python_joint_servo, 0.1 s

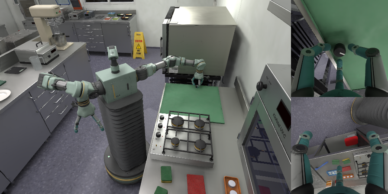R joints -22 134 39 96 -87 113 83, 416 -345 353, 0 0 -100, 0 100 0, 142, tips 0 -82 147, 71 41 147, -71 41 147. L joints 101 103 -106 57 -121 101 -112, 158 801 34, -1 0 -100, 83 -56 0, 51, tips 0 33 146, 29 -17 146, -30 -17 147. Torso joints 395. Base. Camera 1221 -453 1080, -69 41 -60, 54 84 -5
right.servo_j([-0.390, 2.335, 0.673, 1.677, -1.514, 1.980, 1.452])
right.gripper.move(0.142)
right.move_thumb(0.000, -0.082, 0.147)
right.move_index(0.071, 0.041, 0.147)
right.move_middle(-0.071, 0.041, 0.147)
left.servo_j([1.756, 1.803, -1.848, 0.991, -2.105, 1.768, -1.951])
left.gripper.move(0.051)
left.move_thumb(0.000, 0.033, 0.146)
left.move_index(0.029, -0.017, 0.146)
left.move_middle(-0.030, -0.017, 0.147)
torso.move(0.395)
base.move(0.000, 0.000, 0.000)

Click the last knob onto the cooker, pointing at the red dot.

left.servo_j([1.754, 1.801, -1.873, 0.989, -2.075, 1.738, -1.938])
left.gripper.move(0.052)
left.move_middle(-0.030, -0.017, 0.146)
